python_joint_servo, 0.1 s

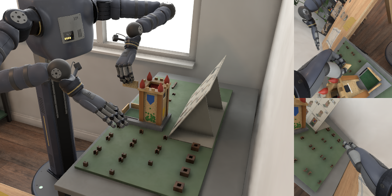R joints 50 58 -49 110 65 -65 13, 541 -239 215, 0 0 -100, 86 50 1, 29, tips 56 104 74, 27 143 97, 4 154 102, -17 145 98, -40 123 86. L joints 86 51 -96 134 68 -49 4, 387 67 223, 20 4 -98, -15 99 1, 2, tips 15 -39 124, 21 -57 125, 4 -54 125, -13 -51 122, -27 -53 110. Torso joints 762. Base. Camera 1214 -785 784, -56 68 -48, 76 65 2
right.servo_j([0.869, 1.021, -0.849, 1.925, 1.133, -1.138, 0.234])
right.gripper.move(0.029)
right.move_thumb(0.056, 0.104, 0.074)
right.move_index(0.027, 0.143, 0.097)
right.move_middle(0.004, 0.154, 0.102)
right.move_ring(-0.017, 0.145, 0.098)
right.move_little(-0.040, 0.123, 0.086)
left.servo_j([1.501, 0.893, -1.670, 2.343, 1.185, -0.862, 0.066])
left.gripper.move(0.002)
left.move_thumb(0.015, -0.039, 0.124)
left.move_index(0.021, -0.057, 0.125)
left.move_middle(0.004, -0.054, 0.125)
left.move_ring(-0.013, -0.051, 0.122)
left.move_little(-0.027, -0.053, 0.110)
torso.move(0.762)
base.move(0.000, 0.000, 0.000)

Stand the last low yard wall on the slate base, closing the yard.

right.servo_j([0.868, 1.021, -0.849, 1.924, 1.134, -1.137, 0.233])
right.gripper.move(0.030)
right.move_middle(0.004, 0.153, 0.102)
right.move_ring(-0.017, 0.144, 0.098)
right.move_little(-0.040, 0.122, 0.086)
left.servo_j([1.406, 0.888, -1.708, 2.318, 1.057, -0.819, 0.074])
left.gripper.move(0.000)
left.move_thumb(0.014, -0.051, 0.120)
left.move_index(0.021, -0.049, 0.122)
left.move_middle(0.004, -0.051, 0.123)
left.move_ring(-0.012, -0.049, 0.121)
